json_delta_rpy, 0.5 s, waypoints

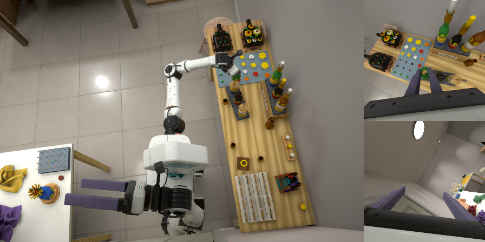R -105 -148 1023, -97 8 24, -20 36 -91, 128. L 401 591 288, 38 24 -89, 54 -84 0, 24. Base. Camera 224 -209 1694, -10 33 -94, 99 0 -10

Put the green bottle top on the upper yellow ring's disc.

{"right": {"position": {"x": 0.2, "y": 1.0, "z": -0.3}}, "left": {"position": {"x": 0.0, "y": 0.0, "z": -80.0}, "rotation": {"roll": 0.0, "pitch": -0.1, "yaw": -0.1}, "grip": 0.00}, "base": {"forward": 0.1, "left": 0.0, "turn_left": 0.0}}
